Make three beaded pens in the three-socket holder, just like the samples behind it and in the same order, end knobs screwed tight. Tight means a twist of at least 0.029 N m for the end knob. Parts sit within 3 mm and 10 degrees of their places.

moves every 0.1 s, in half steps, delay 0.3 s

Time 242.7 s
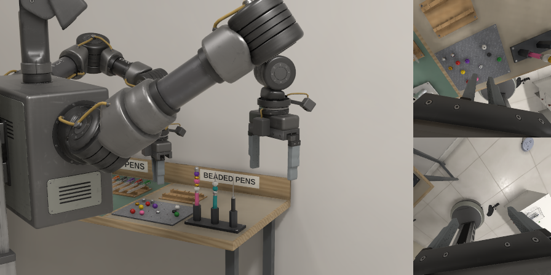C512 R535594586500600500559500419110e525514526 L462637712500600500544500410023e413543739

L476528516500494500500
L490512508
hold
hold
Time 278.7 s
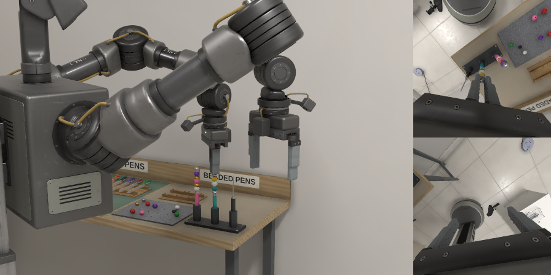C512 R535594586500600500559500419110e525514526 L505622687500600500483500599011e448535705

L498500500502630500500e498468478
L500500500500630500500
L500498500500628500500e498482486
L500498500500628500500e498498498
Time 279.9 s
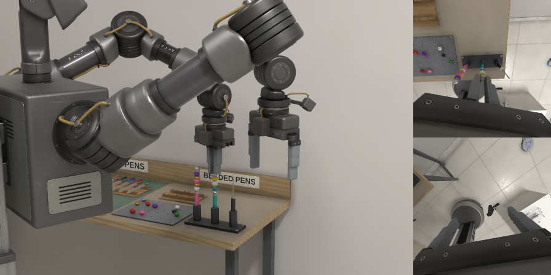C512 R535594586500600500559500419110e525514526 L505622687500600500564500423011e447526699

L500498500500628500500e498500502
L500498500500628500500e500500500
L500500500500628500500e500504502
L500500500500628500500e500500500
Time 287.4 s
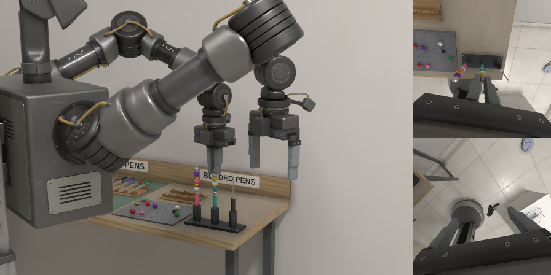C512 R535594586500600500559500419110e525514526 L505621687500600500571500430011e447526699

L500500500500628498500e498498500
L500500500500628500500e500498498
L500500500500628500500e500500500
L500500500500628500500e500500500
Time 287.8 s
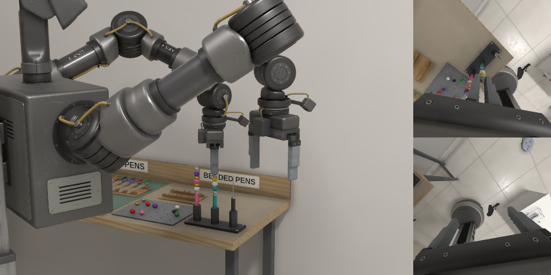C512 R535594586500600500559500419110e525514526 L505622687500600500492500400011e447526699

L500500500500630500500e498498498
L500500500500630500500e500500500
L498500500500628500500
L498500500500624500500
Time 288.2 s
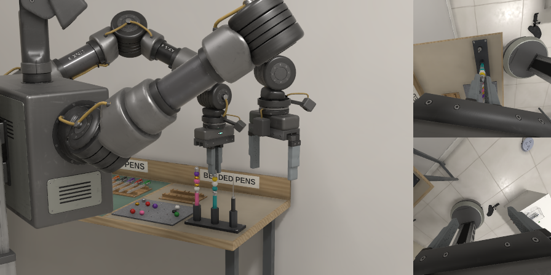C512 R535594586500600500559500419110e525514526 L505622687500600500418500442011e447525699

L498500500500608500500
L500500500500584500500
L500500502500546500500
L500500502500518500500
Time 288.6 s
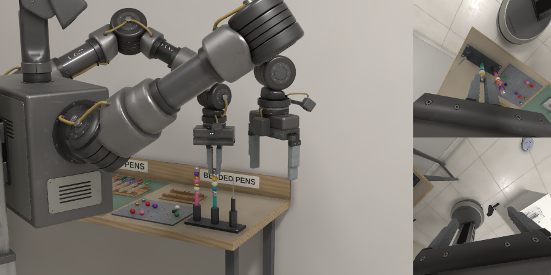C512 R535594586500600500559500419110e525514526 L505622687500600500403500525011e447524697

hold
hold
L498500500500500500510
L498500500500500500508
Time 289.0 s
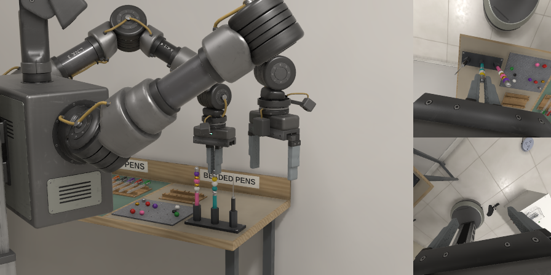C512 R535594586500600500559500419110e525514526 L505622687500600500414500552011e447522695

hold
L500498500
L500498500500496500500
L500500500500472500500
L500500500500444500500
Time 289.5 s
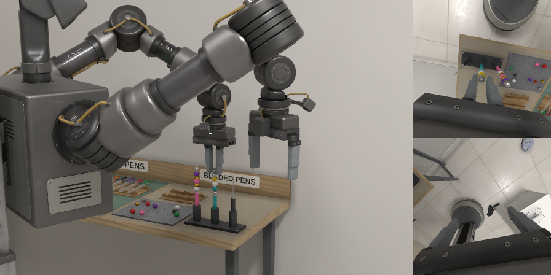C512 R535594586500600500559500419110e525514526 L505622687500600500414500551019e447522695

L500500500500410500500
L500500500500388500500
L500500500500374500500
L500500500500372500500
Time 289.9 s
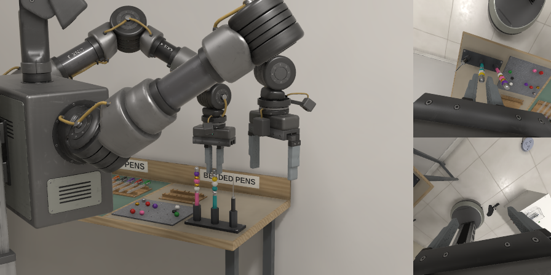C512 R535594586500600500559500419110e525514526 L505621687500600500406500535019e447522696

L500500500500370502500
L500500500500372502500
L500500500500372500500
L500500500500372500500
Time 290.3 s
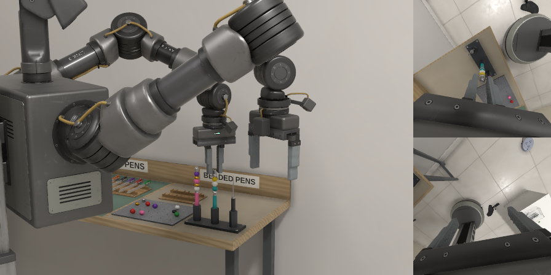C512 R535594586500600500559500419110e525514526 L505621687500600500410500457019e447527701

L500500500500370500500e502520510
L500500500500372500500e502508502
L500500500500372500500e500498498
L498500498500374500500e500500500
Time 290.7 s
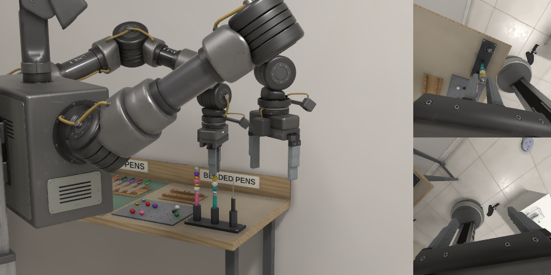C512 R535594586500600500559500419110e525514526 L505621687500600500476500403019e448534705

L498500500500372500500e502502500
L498500500500372502500e502504500
L500500500498370500500e502502500
L500500498500370500500e500498498
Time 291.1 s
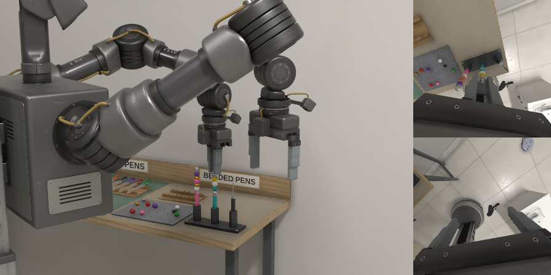C512 R535594586500600500559500419110e525514526 L505621687500600500559500419019e448534705

L500500500500372500500e500498498
L500498500500372500500e500500500
L500500500500372500500e500500500
L500500500498372500500e500498500
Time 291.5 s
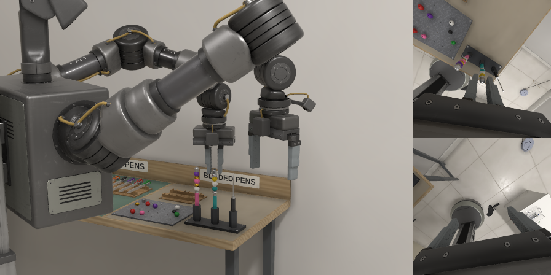C512 R535594586500600500559500419110e525514526 L505622687500600500600500495019e448535705

L500500500498372500500e500500500
L500498500500372500500e500500500
L498500500500370502500e502504500
L498500500500374502500e502504500
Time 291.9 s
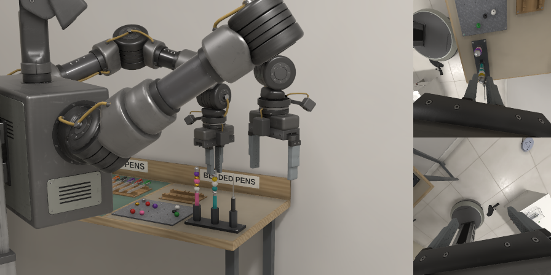C512 R535594586500600500559500419110e525514526 L505622687501600500560500580019e448535705

L500500500498392500500e500502502
L500500500500416500489
L500500500500452500500
hold
